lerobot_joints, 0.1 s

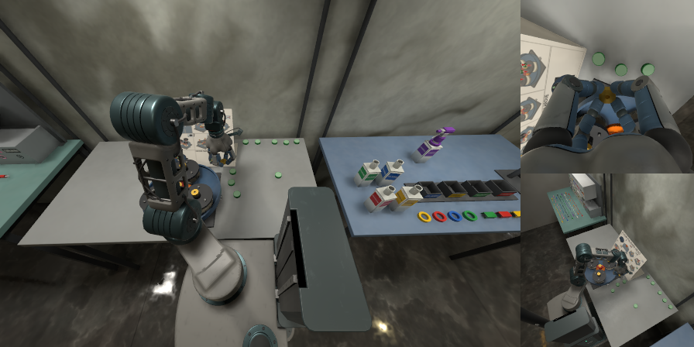R joints 45 56 14 112 0 54 -171, 114 -463 138, 0 -1 -100, 33 94 0, 23, tips 0 -20 156, 20 0 157, 0 22 157, -22 0 157. Torso joints 578. Base. Head -90 52. Camera -60 88 744, 0 -62 -79, -100 0 0
{"j1.pos": 44.7, "j2.pos": 56.0, "j3.pos": 13.6, "j4.pos": 111.8, "j5.pos": -0.4, "j6.pos": 54.2, "j7.pos": -171.0, "grip.pos": 14, "thumb_x.pos": 0.0, "thumb_y.pos": -20.3, "thumb_z.pos": 155.9, "index_x.pos": 20.4, "index_y.pos": 0.0, "index_z.pos": 156.6, "middle_x.pos": 0.0, "middle_y.pos": 21.8, "middle_z.pos": 156.9, "ring_x.pos": -21.7, "ring_y.pos": 0.0, "ring_z.pos": 156.8, "t1.pos": 578.5, "forward.pos": 0.0, "left.pos": 0.0, "turn_left.pos": 0.0, "pan.pos": -89.9, "tilt.pos": 51.9}

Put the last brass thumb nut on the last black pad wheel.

{"j1.pos": 39.4, "j2.pos": 55.9, "j3.pos": 8.5, "j4.pos": 116.9, "j5.pos": -0.3, "j6.pos": 54.8, "j7.pos": -170.2, "grip.pos": 5, "thumb_x.pos": 0.0, "thumb_y.pos": 1.1, "thumb_z.pos": 143.3, "index_x.pos": -13.0, "index_y.pos": 0.0, "index_z.pos": 134.3, "middle_x.pos": 0.0, "middle_y.pos": -12.8, "middle_z.pos": 134.2, "ring_x.pos": 12.7, "ring_y.pos": 0.0, "ring_z.pos": 134.1, "t1.pos": 578.5, "forward.pos": -0.1, "left.pos": 0.0, "turn_left.pos": 0.0, "pan.pos": -89.8, "tilt.pos": 51.9}
